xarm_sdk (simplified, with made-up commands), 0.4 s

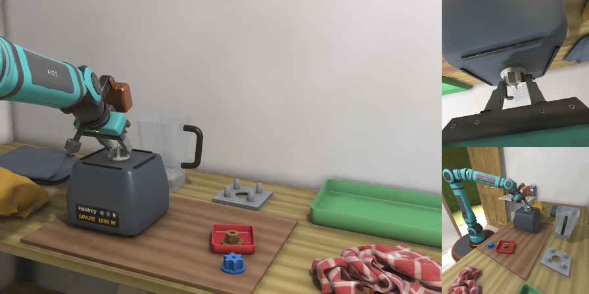R 711 -108 197, 65 -25 -72, 36 93 0, 42. Camera -452 -322 539, 96 -3 -28, -2 -100 3
arm.set_servo_cartesian([711.0, -107.9, 197.4, -179.9, 44.1, 159.1])
arm.set_gripper_position(322)

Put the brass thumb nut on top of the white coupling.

arm.set_servo_cartesian([710.9, -108.3, 209.7, -179.9, 44.0, 159.2])
arm.set_gripper_position(418)
